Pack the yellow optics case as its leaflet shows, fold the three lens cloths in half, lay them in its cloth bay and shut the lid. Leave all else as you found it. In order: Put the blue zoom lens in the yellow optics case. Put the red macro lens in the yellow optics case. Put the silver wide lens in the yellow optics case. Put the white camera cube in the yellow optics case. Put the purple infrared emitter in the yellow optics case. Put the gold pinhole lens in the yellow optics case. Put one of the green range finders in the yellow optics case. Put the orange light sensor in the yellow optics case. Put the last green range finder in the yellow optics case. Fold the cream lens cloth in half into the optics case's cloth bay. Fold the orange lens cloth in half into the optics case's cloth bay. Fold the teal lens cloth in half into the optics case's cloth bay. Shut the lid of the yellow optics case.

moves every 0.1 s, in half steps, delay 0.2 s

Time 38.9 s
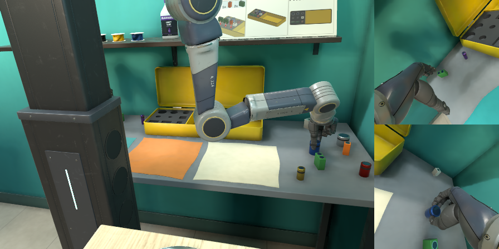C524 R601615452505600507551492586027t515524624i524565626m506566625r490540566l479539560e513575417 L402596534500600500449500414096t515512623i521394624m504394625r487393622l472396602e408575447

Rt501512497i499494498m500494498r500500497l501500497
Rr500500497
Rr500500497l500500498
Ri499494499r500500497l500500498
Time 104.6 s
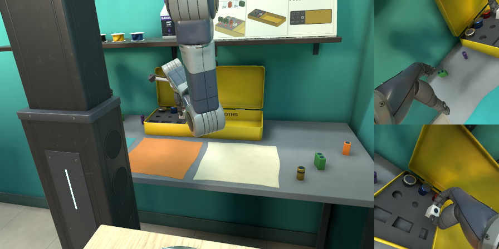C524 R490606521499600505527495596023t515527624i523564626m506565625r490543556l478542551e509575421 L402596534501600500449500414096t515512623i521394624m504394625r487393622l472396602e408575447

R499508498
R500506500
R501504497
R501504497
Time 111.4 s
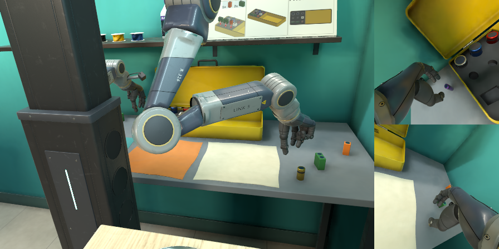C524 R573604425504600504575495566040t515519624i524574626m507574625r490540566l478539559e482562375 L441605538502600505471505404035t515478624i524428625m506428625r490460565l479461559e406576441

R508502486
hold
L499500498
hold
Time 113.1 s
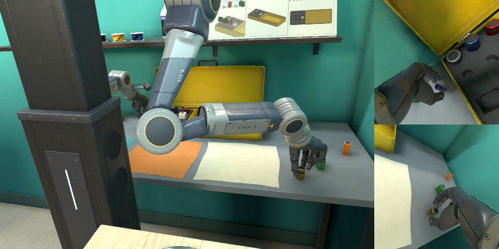C524 R577617417504600503577495563035t515522624i524572626m506572625r490540566l478539559e483563376 L443615539501600504473505404030t515476625i524431625m506431626r490460566l478461560e406576440

R500498500i500499500 L497500499t500499500m500501500
Rt500505499i500497499m500498499r500500499 Lt500494499i500502500m500503499r500500499l501500499
R500498500t500503500i500496500m500497500 Lt499496500i500503500m500504500r500499500l501500500
Rt500504500i500495500m500496500 Lt499495500i500505500m500505500r500500501
Rt500503500i500496500m500496500 Lt500496500i500505500m500504500r500500501
Rt500503500i500495500m500495500 Lt500495500i500505500m500505500
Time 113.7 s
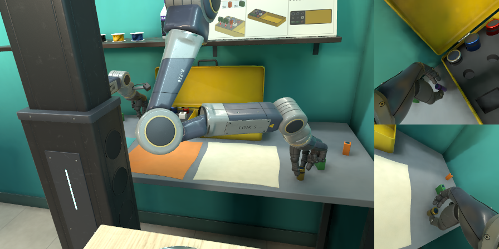C524 R577617417504600503577495563029t515525624i524569625m506569625r490540566l478539559e483563376 L443616539501600504473505404023t515472624i524433625m506434625r490459566l479461560e406576440

Rt500503500i500495500m500496500 Lt500495500i500505500m500505500
Rt500503500i500495500m500496500 Lt500495500i500505500m500505500
Rt500504500i500495500m500496500 Lt500495500i500505500m500505500
Ri500495500m500496500 Lt500500499i500501500m500505500
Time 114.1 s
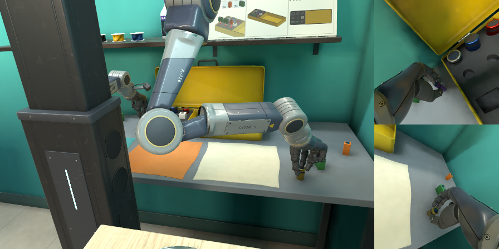C524 R577617417504600503577495563020t515528624i524563625m506564625r490540566l478539559e483563376 L443616539501600504473505404012t515467625i524439626m506440625r490460567l479461560e406576440

Rt500499500i500499500m500496500 Lt500495498i499503499m500501499r500500499
R500500500t500501500i500498499m500499500 Lt501488496i499505498m500503498r500500498l500500498
Rt501509498i499496499m500498499l501500499 Lt501485496i499506498m500503498r500500497
Rt501515496i499494498m500496498r500500497l501500497 Lt502487497m500504498r500500497l501500497
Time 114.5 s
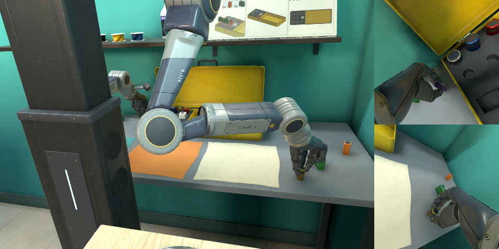C524 R577617417504600503577495563017t515528625i524560626m506560625r490540566l478539559e483563376 L443616539501600504473505404009t515466624i524441626m506443625r490460566l479461560e406576440

Rt501513496 Li499507498m500505498r500500497
Rt501512497i499493498r500500497l501500497 Lr500500497l501500497
Rm499495498r500500497 Lr500500497
Rl500500498
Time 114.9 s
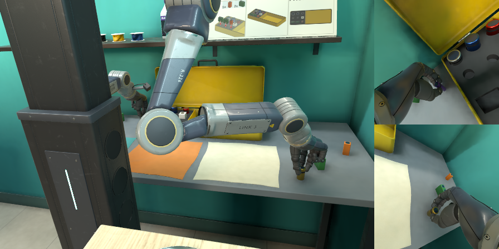C524 R578617417504600503577495563014t515531624i524559626m507560625r490540563l479540557e483563376 L443616539501600504473505404008t515464625i524441626m507442625r490460562l479461556e406576440

Rr500500497l500500498 Lr500500497l500500498
hold
Rt502512497m500495498r500501497l500501498
Ri498492498l500501498 Lt502489496r500499498l500499498
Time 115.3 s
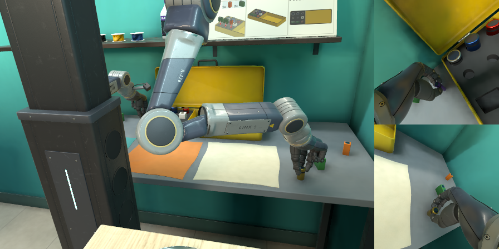C524 R577617417504600503577495563014t515531624i524559626m506560625r490540560l479540554e483563376 L443616539501600504473505404007t515464625i525441626m507443625r490460559l479460554e406576440

Rt502513496i498492497
Rr500501499l500501499
Rt502514496m500494498l500501499 Lr499498499l500499499
Rr499501499
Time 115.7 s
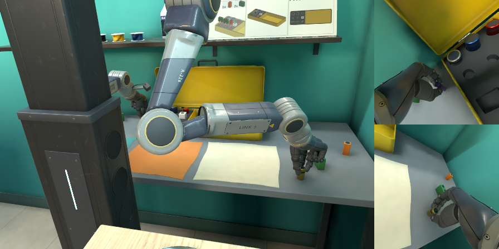C524 R577617417504600503577495563013t515531624i524559626m506560625r490541557l478541552e483563376 L443616539501600504473505404007t515464624i525441626m507443625r491459557l479460552e406576440

R499498498m500494497r499501499 L499498498
R499488498t502515495r500501499 L499492498
R499474498i498491497r500501499 L499484498
R499456498 L499474498
R497444502500498500500 L499464498
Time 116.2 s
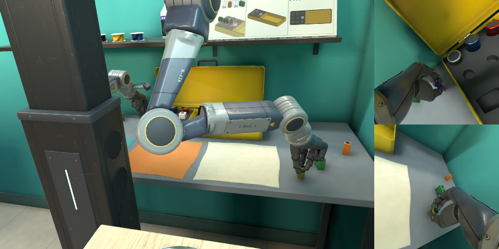C524 R577615417504600503577495563013t515531624i524559626m506559625r490542556l478542551e483563376 L443614539501600504473505404007t515464624i525441626m507443625r490458556l478459551e406576440

R485444515500492500500t502516495r500501500 L499452498
R475452533500484500500 L499448498
R462470551503476501500 L507452496
R451486564503470501500 L516462491503502501500
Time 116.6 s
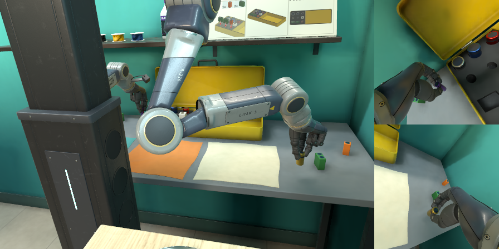C524 R576604420504600503575495566013t515531624i524559626m506559625r490543556l478542551e483563375 L443606539501600505473505404007t515464624i525441626m507443625r490458556l478459551e407576441

R445492570500468500500 L530478483
R446494571500468500500 L541490475502502499500
R446494571502468499500 L546496472503504498500
R445494570503466501500 L549498473503504498500
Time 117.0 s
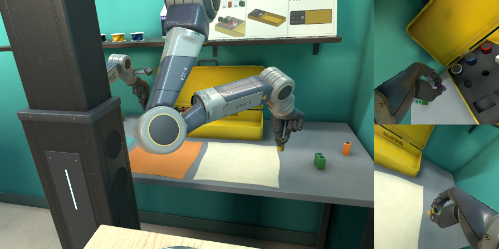C524 R565600434503600504558495582013t515531624i524559626m506559625r490543556l478542551e484561372 L448599536501600506471506404007t515464624i525441626m507443625r490458556l478459551e407576443

R445494570501466502500 L549500473503502496500
R446494571500468500500 L547500474503502496500
R446494571502468499500 L549500473503504498500
R446494571503466501500 L550500474503504498500
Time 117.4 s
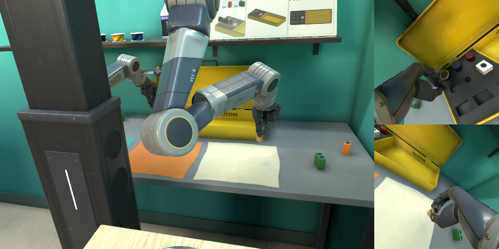C524 R553599450502600505535495594013t515531624i524559626m506559625r490543556l478542551e489562371 L459599531503600508470509405007t515464624i525441626m507443625r490458556l478459551e406576441

R445492570503466501500 L549502477t502489497i498508497r500499500
R449494568500468500500 L548504480
R454494560500472500500 L538510486
R461494549502478499500 L526512493
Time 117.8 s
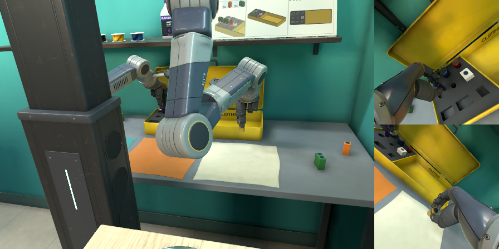C524 R541598466501600506510494599013t515531624i524559626m506559625r490543556l478542551e496566376 L470599526504599510468511406007t515465624i524441626m507443625r490457556l478459551e407576442

R471496534502484499500 L513512495
R479496521500490500500 L506510494
R490496510501494502500
L499500498
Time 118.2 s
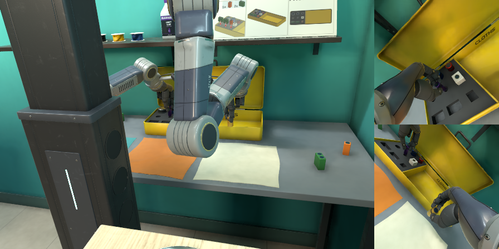C524 R534598477500600506495494600013t515531624i524559626m506559625r490543556l478542551e501571384 L476602524504599510468511406007t515465625i524442626m507443625r490457556l478459551e409576443

hold
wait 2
L500500500
hold
L500500500
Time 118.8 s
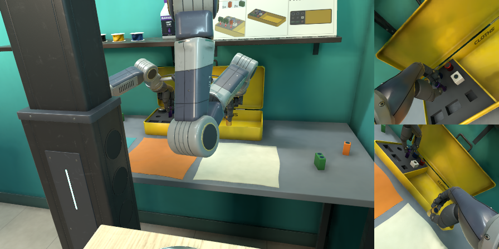C524 R533597478499600506493494600013t515531624i524559626m506559625r490543556l478542551e501571386 L476603524505599510468511406007t515465625i524442626m507443625r490457556l478459551e409576443

hold
L498500501
L498502501
L499504498
L499506498
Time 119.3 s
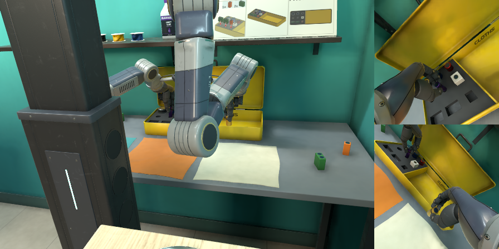C524 R533597478499600506493493600013t515531624i524559626m506559625r490543556l478542551e501571386 L476603524505599510468511406007t515465625i524442626m507443625r490457556l478459551e409576443

L499506498
L499506498
L499508498
L499508498
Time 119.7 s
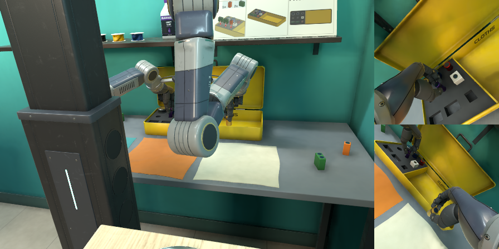C524 R533597478499600506493494600013t515531624i524559626m506559625r490543556l478542551e501571386 L476604524504599510468511406007t515465625i524442626m507443625r490457556l478459551e409576443

L499508498
L499508498
L499506498t503488496m499503498
L499506498
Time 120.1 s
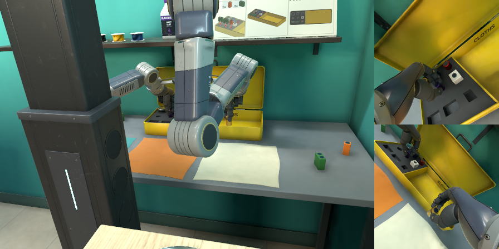C524 R533597478499600506493494600013t515531624i524559626m506559625r490543556l478542551e501571386 L476606524504599510468511406007t515465625i524442626m507443625r490457556l478459551e408576443

L499506498
L499504498
L499504498t503488496i498509497
Lt503486496m500504499
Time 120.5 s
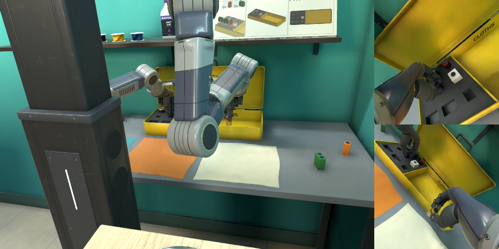C524 R533597478499600506493493600013t515531624i524559626m506559625r490543556l478542551e501571386 L476608524505599510468511406007t515465624i524441626m506444624r490457556l478459551e408576443

Lt503484495i498510497
L499504498i497510496m500504498
L499500498
hold
hold
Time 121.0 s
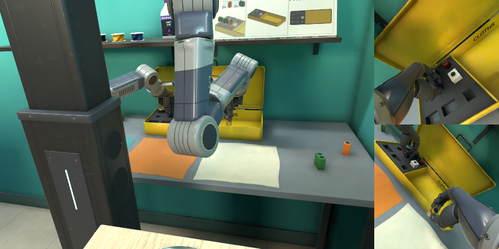C524 R533597478499600506493493600013t515531624i524559626m506559625r490543556l478542551e501571386 L476608524505599510468511406006t515464624i524441626m506444624r490457556l478459551e408576443

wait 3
Lt502491497i499506498m500502499
Lt500499500i500501500m500501500
Lt500501500i500499500m500499500
Lt500503500i500497500m500497500
Lt500503500i500496500m500496500
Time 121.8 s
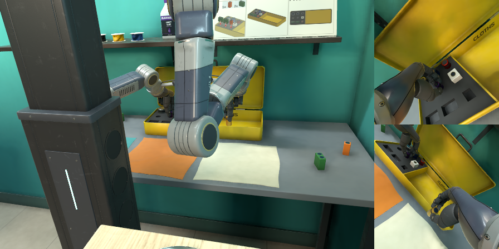C524 R533597478499600506493493600013t515531624i524559626m506559625r490543556l478542551e501571386 L476608524505599510468511406008t515465624i524440626m506444624r490457556l478459551e408576443

Lt500507500i500494500m500492501r500501502l500501501
Li500496500r500503503l500501503
Lr500502506l500501503
Lt500501500m501498500r500501505l501501505
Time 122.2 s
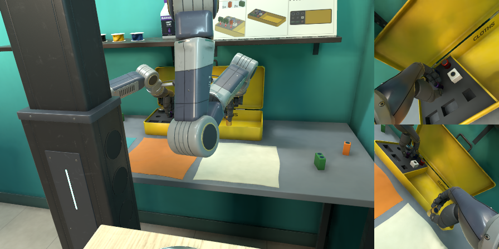C524 R533597478499600506493494600013t515531624i524559626m506559625r490543556l478542551e501571386 L476608524505599510468511406017t515469625i524435626m506439625r490457557l478459551e408576443

Lr500501504
Lr500500502l500500503
Lr500500502l500500502
Lr500500502l500500502
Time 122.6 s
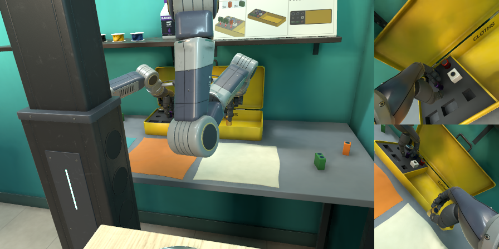C524 R533597478499600506493493600013t515531624i524559626m506559625r490543556l478542551e501571386 L476608524505599510468511406024t515473625i524433626m506434625r490460563l479461556e408576443

Lr500500502
hold
R497498502 L499494498
R491498509 L499488498
R481500520500502500500 L497478499
R472500532500504500500 L496468500
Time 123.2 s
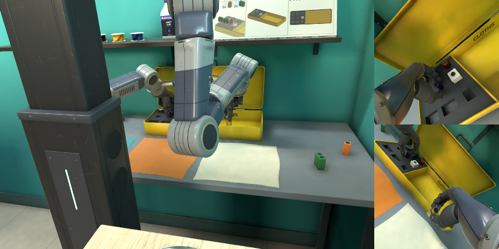C524 R533597478499600506493493600013t515531624i524559626m506559625r490543556l478542551e501571386 L476608524505599510468511406024t515473625i524433626m507434625r490460566l478461559e408576443

R464500543502506499500 L489466504500502500500t500501500m500499500
R458500556502506499500 L472472511500506500500
R454502560500506500500 L456482515498508501500i500499500m500499500
R450500562500508500500 L445494521498508501500
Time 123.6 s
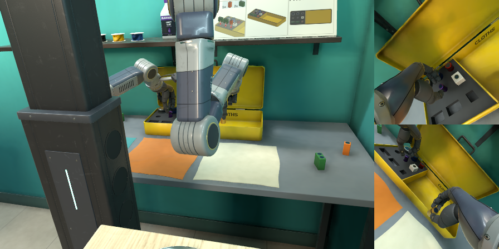C524 R528597485500600507496493600013t515531624i524559626m506559625r490543556l478542551e503572389 L475602525505599510467511406024t515473625i524433626m507434625r490460566l478461559e409576443

R447500557502508499500i498490496 L442498523498510501500t500501500i500498500m500498500
R443500550502506499500 L439500523499510503500
R438500541502504499500 L439500523499510503500t500502500
R430500530500504500500 L439500523498510501500
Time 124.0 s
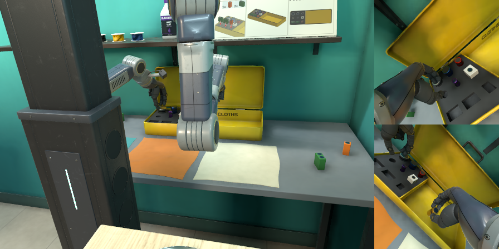C524 R517598499500600507501493600013t515531624i524559626m506559625r490543556l478542551e504575398 L464600529505600508461510408026t515474625i524432626m507432625r490460566l478461559e407576442

R425500521501504502500 L442498523498510501500t501502500i500499500m500499500
R424500520503504501500 L442500523498510501500
R424500520 L440500524498510501500t500502500i500498500m500498500
R422500521500502500500 L439500523498510501500t500501500
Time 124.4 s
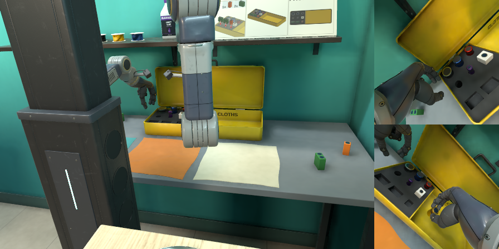C524 R502598507500600507505493600013t515531624i524558625m506559625r490543556l478542551e505576404 L451600535504600507454508412030t515476625i524431626m507431625r490460566l478461559e406576442

R424500520500504500500 L442500523498512501500t500501500i500498500
R424500520501504502500 L443502525499512503500
R425500521501504502500 L443508525499512503500t500501500m500499500
R426500523 L444510527500512500500t500501500
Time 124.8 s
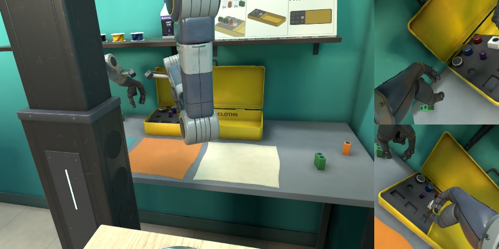C524 R485599511501600507507493599013t515531624i524558625m506559625r490543556l478542551e505576411 L438600540504600505446507416033t515477625i524429626m507429625r490460566l478461559e408576445

R433502528500502500500 L445512529500512500500t500502500i500499500m500498500
R448504543500502500500 L446512530498512501500
R465506552 L449512528498512501500
R478512547 L457510522499510503500
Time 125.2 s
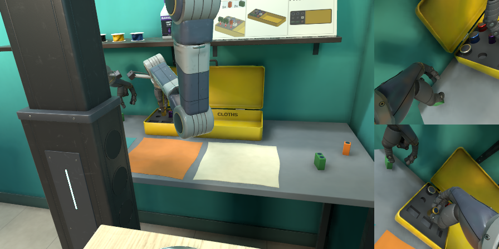C524 R469599517500600507510493599013t515531624i524558625m506559625r490543556l478542551e501575421 L425602547504600505439506421035t515478625i524428626m507428625r490460566l478461559e409574452

R488516532 L468506516501508502500
R494514515 L476502511500506500500
R499510503 L487500505
R502504499 L496500500
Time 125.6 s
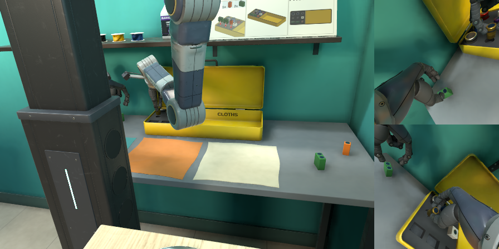C524 R463602528501600507510493599013t515531624i524558625m506559625r490543556l478542551e496573430 L416605553503600504432505426037t515479625i524427626m507427625r490460566l478461559e409572461

L501500497501500502500
hold
L502498499
hold
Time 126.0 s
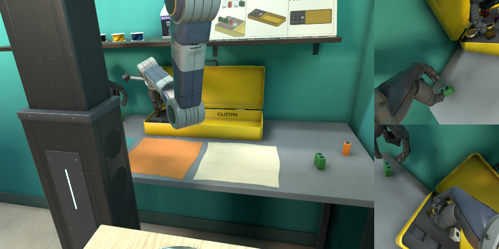C524 R463604528500600508510492599013t515531624i524558625m506559625r490543556l478542551e496573430 L414605553503600503431504427037t515479625i524427626m507427625r490460566l478461559e408572462

hold
L503498498
hold
hold
hold
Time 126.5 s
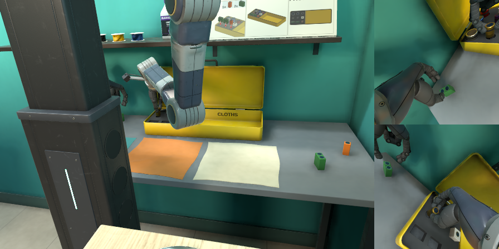C524 R463604528500600508510492599013t515531624i524558625m506559625r490543556l478542551e496573430 L414605554503600503431504427037t515479625i524427626m507427625r490460566l478461559e408572462

hold
R499500498
R500500496
R500500496
R500500496
hold
R501502497
R502504499
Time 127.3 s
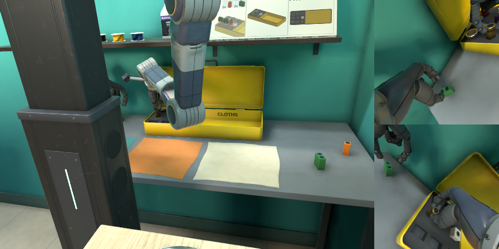C524 R462604528500600508510492599013t515531624i524558625m506559625r490543556l478542551e496573430 L414605554503600503431504427037t515479625i524427626m507427625r490460566l478461559e408572462

R502506499
R501506497
R501508497
R501508497
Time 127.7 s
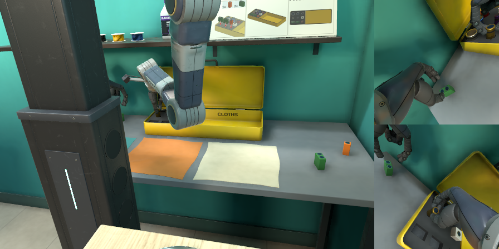C524 R462605528500600508510492599013t515531624i524558625m506559625r490543556l478542551e496573430 L414605554503600503431504427037t515479625i524427626m507427625r490460566l478461559e408572462

R502506499
R502506499
R501506497
R501508497
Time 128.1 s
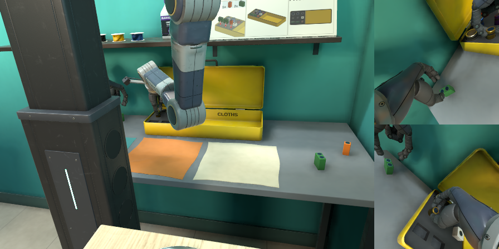C524 R462607528500600507510493599013t515531624i524558625m506559625r490543556l478542551e497573429 L414605554503600503431504427037t515479625i524427626m507427625r490460566l478461559e408572462

R499506498
R499506498
R501504497
R501504497
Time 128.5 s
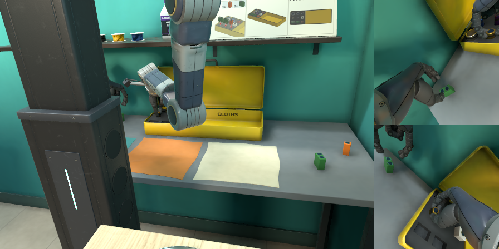C524 R462609528500600508510492599013t515531624i524558625m506559625r490543556l478542551e497573429 L414605554503600503431504427037t515479625i524427626m507427625r490460566l478461559e408572462

R501506497
hold
R501498497
hold
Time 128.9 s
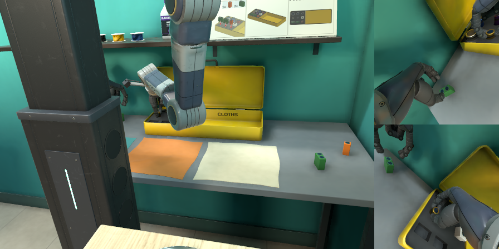C524 R462609528500600508510492599013t515531624i524558625m506559625r490543556l478542551e497573429 L414605554503600504431504427037t515479625i524427626m507427625r490460566l478461559e408572462

R502500499
hold
hold
hold
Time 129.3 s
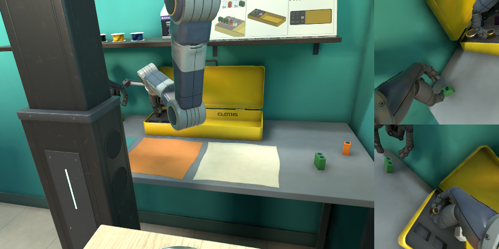C524 R462609528500600508510492599013t515531624i524558625m506559625r490543556l478542551e497573429 L414605554503600503431504427037t515479625i524427626m507427625r490460566l478461559e408572462

Rt502509498i499495499m500497499
Rt500501500i500499500m500499500
Rt500499500i500501500m500501500
Rt500498500i500502500m500503500
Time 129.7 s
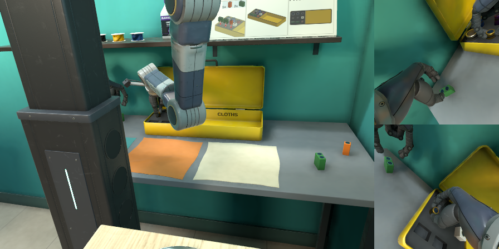C524 R462609528500600508510492599015t515530624i525559626m506560625r490543556l478542551e497573429 L414605554503600504431504427037t515479625i524427626m507427625r490460566l478461559e408572462

Rt500497500i500504500m500504500
Rt500495500i500508500m500506500r500499502l500499501
Rt500497500i499507500m500507500r500497503l500499504
Rt500499500i499504500m500507501r500498506l500499503
Rm500508502r500499505l501499505
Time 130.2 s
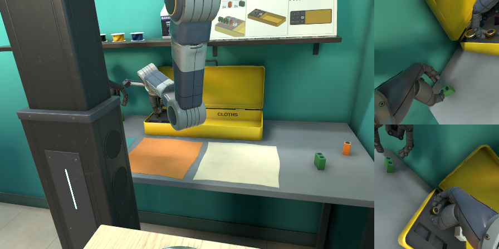C524 R462609528500600508510492599024t515526624i525566626m506563624r490542557l478541552e497573429 L414605554503600503431504427037t515479625i524427626m507427625r490460566l478461559e408572462

Rm500508502
Rm500508502r500500502l500500503
Rm500508502r500500502l500500502
Rm500508502r500500502
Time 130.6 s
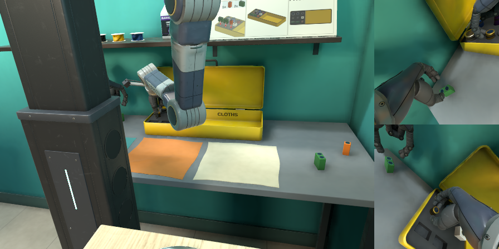C524 R462609528500600508510492599026t515526624i524568626m506565624r490541563l479540557e497573429 L414605554503600504431504427037t515479625i524427626m507427625r490460566l478461559e408572462

Rm500509502r500500502
Rl501499501
R503496501m500509502
R503484501m500509502
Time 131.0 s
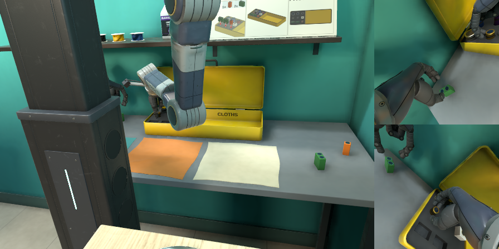C524 R462609528500600508510492599027t515526624i524568626m506566624r490541565l478540559e497573429 L414605554503600504431504427037t515479625i524427626m507427625r490460566l478461559e408572462

R504472500m500508502 L502500499
R508456493500502500500 L501502497
R520456475t500499500i500501500m500498500 L501504497
R540472448498504501500m500495499
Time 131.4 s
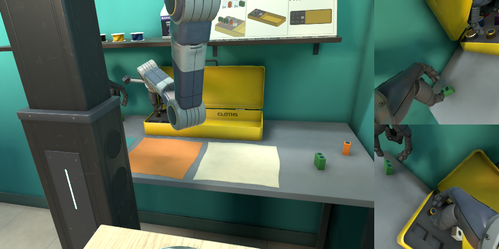C524 R463605528500600508510492599031t515526624i524568626m506575627r490541566l479539560e497573429 L414606554503600503431504427037t515479625i524427626m507427625r490460566l478461559e408572462

R555486430498506501500t500498500i500502500m500496499 L501502497
R561492425497508499500m500498499 L501504497
R567494431497508499500t500498500i500502499m500500499 L501504497
R575498442498506501500i500501500 L499504498
